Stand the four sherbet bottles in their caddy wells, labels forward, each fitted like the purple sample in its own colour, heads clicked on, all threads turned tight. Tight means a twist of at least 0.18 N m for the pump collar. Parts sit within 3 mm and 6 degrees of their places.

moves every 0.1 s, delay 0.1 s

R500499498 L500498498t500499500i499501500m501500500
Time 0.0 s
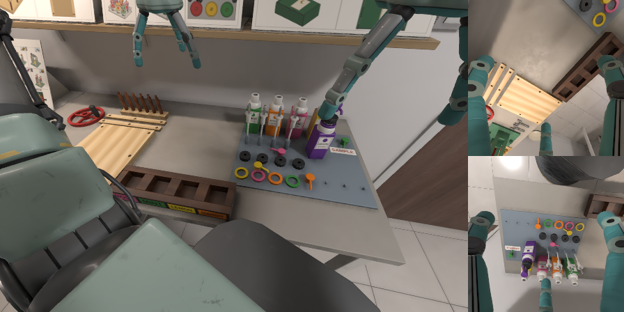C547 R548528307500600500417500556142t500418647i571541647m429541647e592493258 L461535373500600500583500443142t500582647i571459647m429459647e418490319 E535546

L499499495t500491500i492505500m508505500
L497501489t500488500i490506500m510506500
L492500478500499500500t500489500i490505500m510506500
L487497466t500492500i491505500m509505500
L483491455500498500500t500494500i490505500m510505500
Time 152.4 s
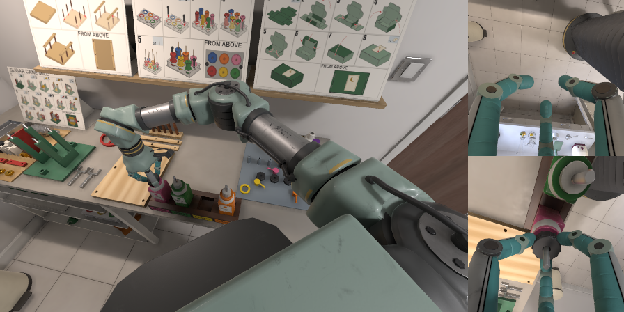C550 R430627333500600500461500408033t500476646i522513646m480512646e500556336 L379525240500600500588500548040t500528646i524486646m476486646e393489175 E475550

R502498499499525500500
R501499499499525500500
R501499499500526500500
R502498499500526500500t500519492i476487488m522486487
R502498499500526500500t500521490i473486485m525484484
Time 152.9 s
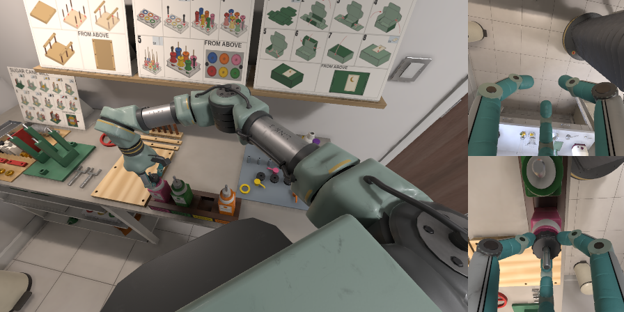C550 R430627333500600500426500433033t500476646i523512646m481513646e500559336 L379525240500600500588500548040t500528646i524486646m476486646e393490175 E475550

R502499499500525500500t500524488i469485481m527481481
R502499499500525500500t500525487i466485479m526479480
R502499498500521500500i465487479m525479481
R502498499500500500500i465488480m524478481
hold
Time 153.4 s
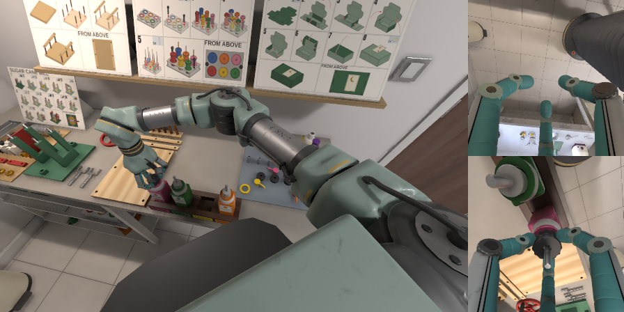C550 R430627333500600500410500457032t500476645i525509646m484514645e500560336 L379525240500600500588500548040t500528646i524486646m476486646e393490175 E475550

Ri464489480m522476482
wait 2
Rt501523488i466487480m524479482
Rt500512495i482494493m512489493
Rt500499500i500500501m500500501
Rt500498500i501501500m499501500
Rt500498500i502501500m498501500
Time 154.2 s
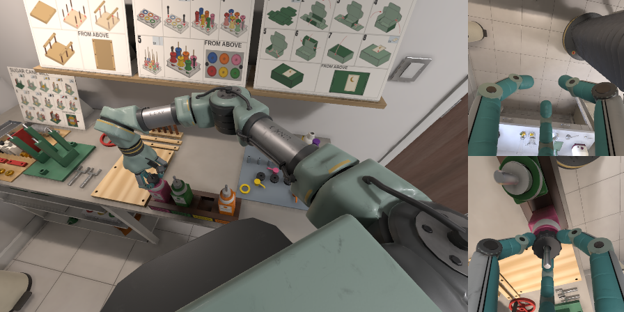C550 R430627333500600500413500450034t500475646i525511646m482514646e500559336 L379525240500600500588500548040t500528646i524486646m476486646e393489175 E475550

Rt500497499i502502499m497501499
Rt500497500i503502500
Ri501501500m498500499
Rt500500501
R501494499
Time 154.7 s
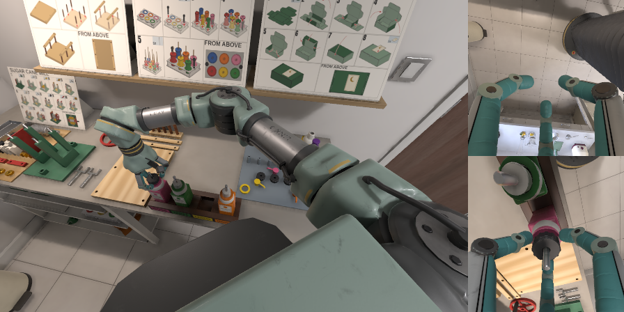C550 R430627333500600500413500451043t500471646i528513646m477516645e500560336 L379525240500600500588500548040t500528646i524486646m476486646e393489175 E475550

R501488499t500501500
R502478500t500497500i502503500m495502501
R503469501500499500500t500496500m495502501
R510467506500493500500t500496500i501503500m495501501
R520473512500484500500
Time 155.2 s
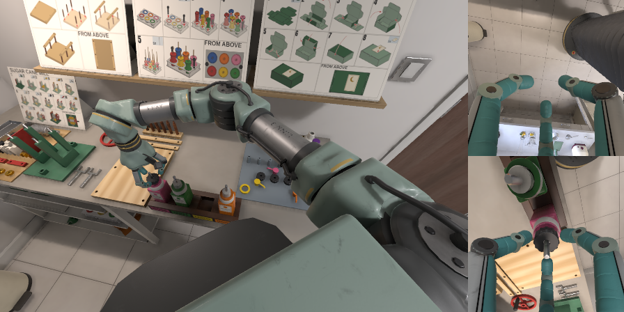C550 R430620333500600500413500450048t500468646i529515646m473517646e501553337 L379525240500600500588500548040t500528646i524486646m476486646e393489175 E475550

R534485521499472500500i500501500
R547496527499462500500m499500500
R556506527499455500500
R561514524500452500500i500501500
R561520518500451500500
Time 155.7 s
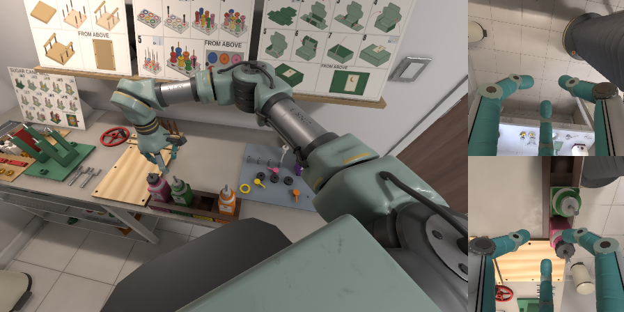C550 R447616343500600499448499415051t500467646i529516646m471517646e520549346 L379525241500600500588500548040t500528646i524486646m476486646e393489175 E475550

R561525513500452500500
R560528510500452500500
R560529510500453501500
R560529510500453501500
R561529510500453500500
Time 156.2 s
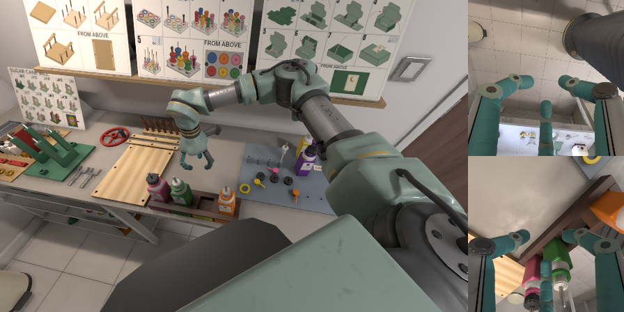C550 R470627349500600500512500401051t500467646i529517646m471517646e539551350 L379525240500600500588500548040t500528646i524486646m476486646e393490175 E475550

R561529510500453500500
R560529510500453500500
R560529510500453500500
R560529509500453500500
R560529510500453500500
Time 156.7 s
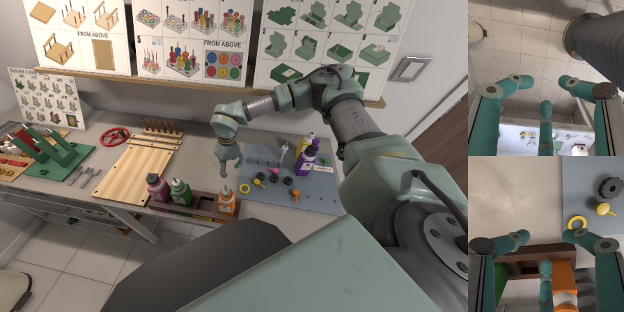C550 R499642354500600500579500439051t500467646i529517646m471517646e566554349 L379525240500600500588500548040t500528646i524486646m476486646e392490175 E475550

R560529510501453500500
R558529510501454500500
R554528509501456500500
R545524507500464500500
R533517505500474500500
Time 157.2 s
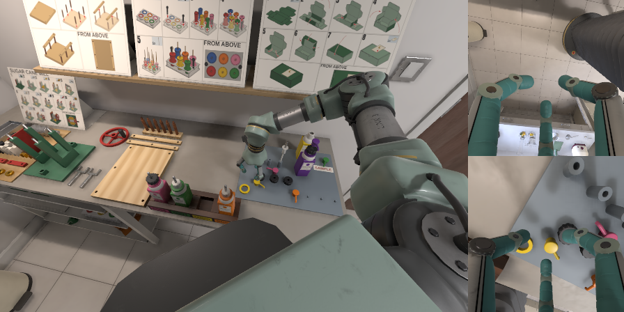C550 R524655359500600500600500503051t500467646i529517646m471517646e582556344 L379525240500600500588500548040t500528646i524486646m476486646e392490175 E475550

R519509502500484500500
R508503501
R502500500
hold
hold
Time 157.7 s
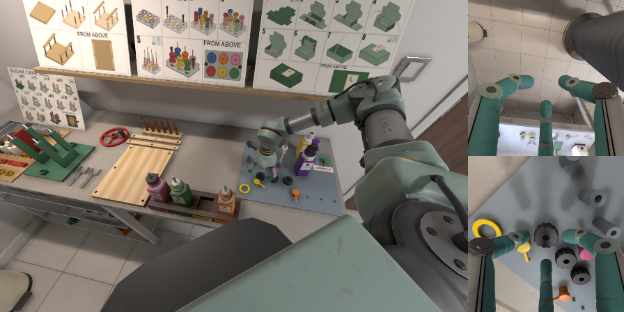C550 R531659360500600500597500523051t500467646i529517646m471517646e584557343 L379525240500600500588500548040t500528646i524486646m476486646e392490175 E475550

hold
hold
hold
R499499499
hold
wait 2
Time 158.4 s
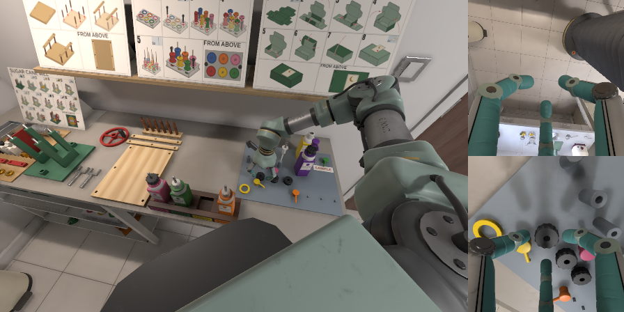C550 R530659360500600500597500522051t500467646i529517646m471517646e584557343 L379525240500600500588500548040t500528646i524486646m476486646e392490175 E475550

hold
R501501500
R500504501
R500509501
R500513501
R500513500
R500509500t500503500i497498500m503498500
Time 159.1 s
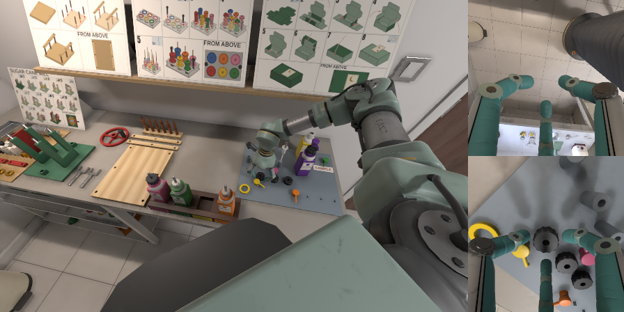C550 R530662361500600500597500522051t500467646i529517646m471517646e583559343 L379525240500600500588500548040t500528646i524486646m476486646e392490175 E475550

R500504499i496498500
Rt500504500i496498500m503498500
Rt500504500i496498500m503498500
R501499499i496497500m503498500
Rt500504500m503498500
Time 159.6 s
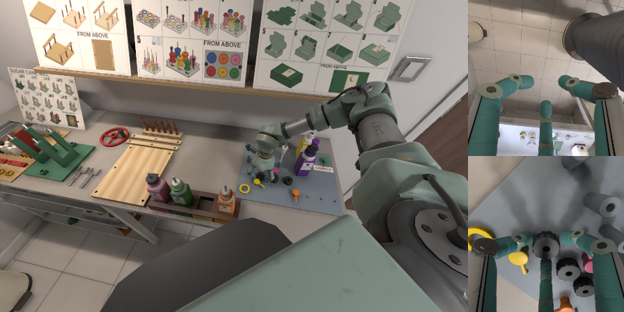C550 R530665361500600500597500522041t500472646i524514646m475515646e582561343 L379525240500600500588500548040t500528646i524486646m476486646e392490175 E475550

Ri496497500m503498500
Rt500504500i499499500m501500500
Rt500507498i490494496m510494496
Rt500515494i479488489m521488490
R500498499t500522489i471484482m528483483
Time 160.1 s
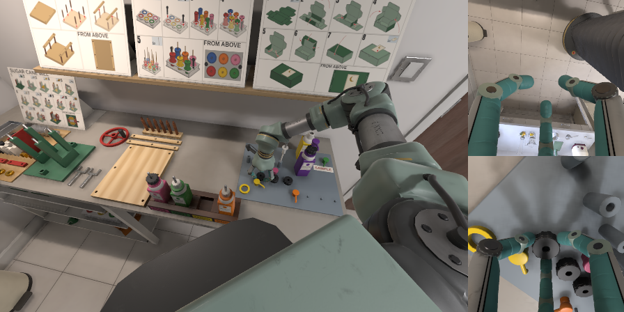C550 R530665361500600500597500522035t500475646i522513647m477514646e582561343 L379525240500600500588500548040t500528646i524486646m476486646e392490175 E475550

R500492499
R499485499500498500500
R493474497500493500500
R484466494500486500500t500520490
R470461490500476500500
